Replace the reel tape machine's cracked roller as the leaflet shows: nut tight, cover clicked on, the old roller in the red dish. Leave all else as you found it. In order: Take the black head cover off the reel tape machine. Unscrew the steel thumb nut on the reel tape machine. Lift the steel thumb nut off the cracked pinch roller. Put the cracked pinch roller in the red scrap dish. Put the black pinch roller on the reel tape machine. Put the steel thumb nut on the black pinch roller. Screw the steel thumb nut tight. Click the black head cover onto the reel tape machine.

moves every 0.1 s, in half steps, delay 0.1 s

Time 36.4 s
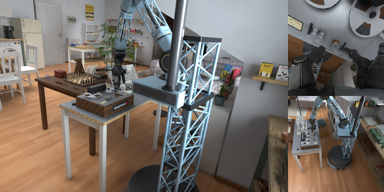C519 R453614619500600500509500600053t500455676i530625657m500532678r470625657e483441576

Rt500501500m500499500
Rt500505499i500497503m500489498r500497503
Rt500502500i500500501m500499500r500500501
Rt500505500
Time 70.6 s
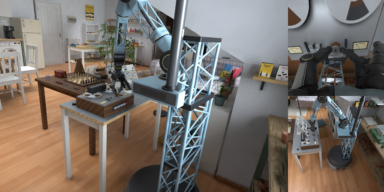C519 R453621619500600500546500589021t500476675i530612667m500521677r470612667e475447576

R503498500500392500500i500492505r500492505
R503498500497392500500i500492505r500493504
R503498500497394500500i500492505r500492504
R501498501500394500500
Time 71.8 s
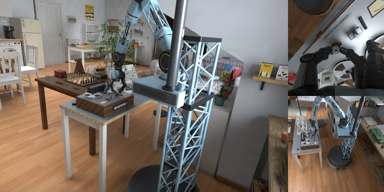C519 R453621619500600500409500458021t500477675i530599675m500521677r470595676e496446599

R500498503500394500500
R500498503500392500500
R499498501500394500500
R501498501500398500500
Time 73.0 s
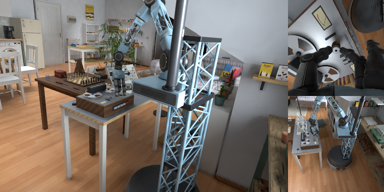C519 R453619619500600500539500408020t500477675i530599675m500521677r470595676e513452616

R501480496500528500500
R502480487500534500500
R500484480500534500500
R500490475499534499500
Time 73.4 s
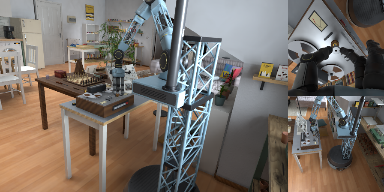C519 R453616617499600500520500402020t500477675i530599675m500521677r470595676e513448613

R500496475500534497500
R500500472501532499500
R500500472500532500500
R502498470500534500500
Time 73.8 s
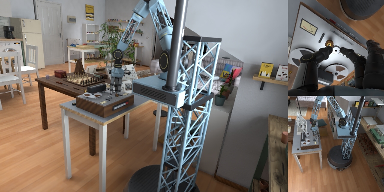C519 R454615610500600500491500400020t500477675i530599675m500521677r470595676e508444604

R502498473500534500500
R500500472499534499500
R500500472499532499500
R500502475500532500500
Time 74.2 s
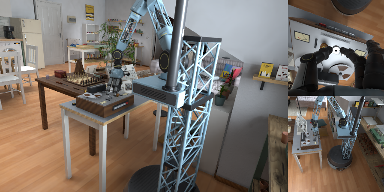C519 R454615604500600500465500406020t500477675i530599675m500521677r470595676e503442598

R500506475500534500500
R500514480500534500500
R500522489500534500500
R500526494500534500500
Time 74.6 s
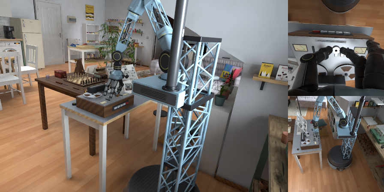C519 R454618600500600500442500419020t500477675i530599675m500521677r470595676e496442594

R501528499500532500500
R500526500500532500500
R500526500500532500500
R500524500501522499500
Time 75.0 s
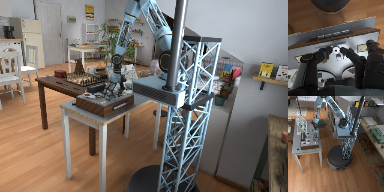C519 R454624600500600500425500433020t500477675i530599675m500521677r470595676e491445593

R500520500501510499500
hold
hold
hold
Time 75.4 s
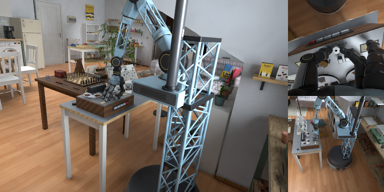C519 R454627600500600500420500439020t500477675i530599675m500521677r470595676e486447592

hold
Rt500509497m500485495
R500500500t500503499m500495498
Rt500499500m500501500
hold
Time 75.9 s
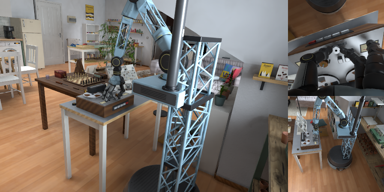C519 R454627600500600500421500439023t500477675i530599675m500523678r470595676e485447592

Rt500499500
Rt500499500m500500499
Rt500497500m500502500
Rt500492500i500508495m500507500r500510495
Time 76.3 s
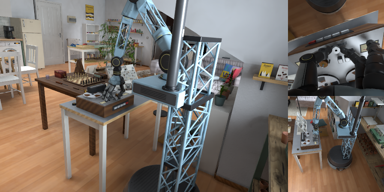C519 R454627600500600500421500439026t500475676i530599675m500524677r470595676e485447592

Rt500489500i500514491m500510500r500517491
Rt500491500i500515490m500508500r500519489
Ri500515489r500516489
Ri500513490r500511491
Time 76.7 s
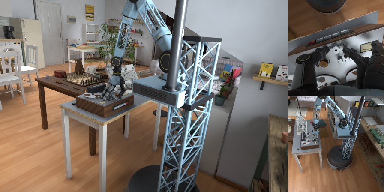C519 R454627600500600500421500439044t500465676i530614665m500533678r470614666e485447592

R500498500500502500500r500510492
R500480500500512500500i500506495r500507494
R501462501500520500500
R501456504500528500500r500501499
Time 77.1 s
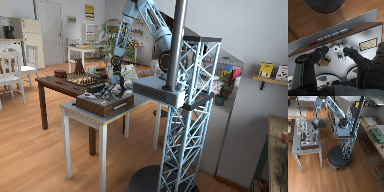C519 R454623600500600500416501446045t500464676i530624658m500533678r470622659e489444590

R498462513499532501500r500504497
R497476528500534500500
R501490541500534500500r500502498
R498498544500534500500
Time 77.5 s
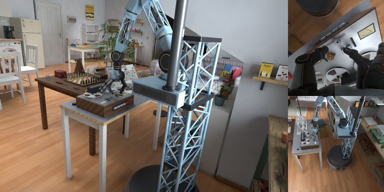C519 R454617605500600500405500469045t500464676i530624657m500533678r470625657e494441590

R499500545500534500500
R499500545500534500500
R499502542500534500500
R500516537500532500500
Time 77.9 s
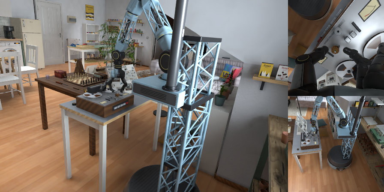C519 R453617614500600500400500492045t500464676i530624657m500533678r470624657e494442592

R500530528500528500500
R500536514500516500500
R500534503
R499520499
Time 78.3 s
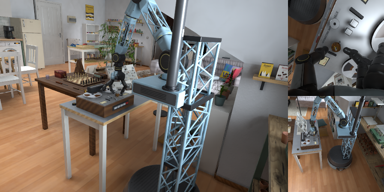C519 R453624619500600499400500509045t500464676i530624657m500533678r470624657e490448597

hold
hold
R503498500
hold
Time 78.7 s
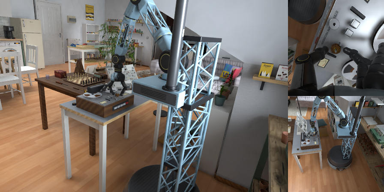C519 R453625619500600500400500508045t500464676i530624657m500533678r470624657e489449597

hold
R500500500t500503500m500497500
R500500500500498500500t500507500m500494500
R500500500500496500500t500510500m500491500
R500500500500496500500t500512500m500489500
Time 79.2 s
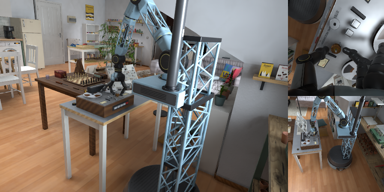C519 R453625619500600500400500507038t500468676i530624657m500530678r470624657e489449597

Rt500502500m500498500
R500500500500498500500t500504499i500496504m500493498r500496503
Rt500508497i500493506m500486495r500493506
Rt500510496i500493506m500483494r500493506
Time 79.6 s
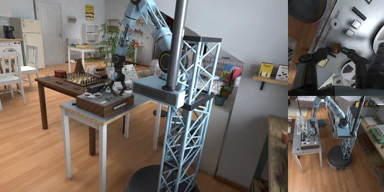C519 R453625619500600500400500505028t500473676i530622660m500525677r470621660e489449597

Rt500512496i500492506m500483494r500492506
Ri500492506r500492506
R500498500i500492506r500492506
R500490500i500492505r500492505
